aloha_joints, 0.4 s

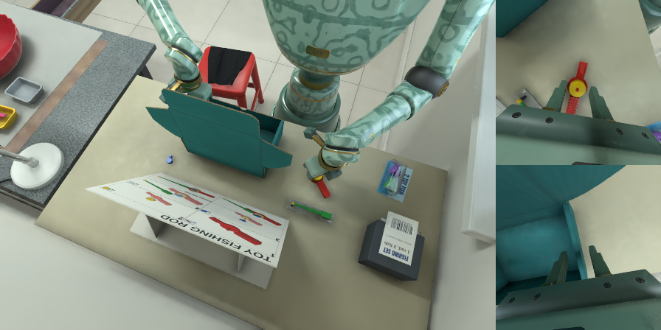R joints 17 59 -50 119 64 -87 78, 334 -297 872, 18 0 -98, 0 -100 0, 40. L joints 15 9 -32 91 61 -120 -62, 358 106 814, -8 -10 -99, -71 71 -1, 42. Torso joints 438. Base. Camera 710 58 1581, -36 -18 -92, -37 93 -4
[0.254, 0.149, -0.556, 1.586, 1.071, -2.093, -1.076, 0.38, 0.305, 1.033, -0.878, 2.073, 1.119, -1.517, 1.360, 0.36, 0.438, 0.000, 0.000, 0.000]

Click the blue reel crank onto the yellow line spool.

[0.167, 0.165, -0.377, 1.804, 1.191, -2.229, -0.773, 0.38, 0.294, 1.015, -0.886, 2.040, 1.089, -1.486, 1.331, 0.00, 0.438, 0.000, 0.000, 0.000]
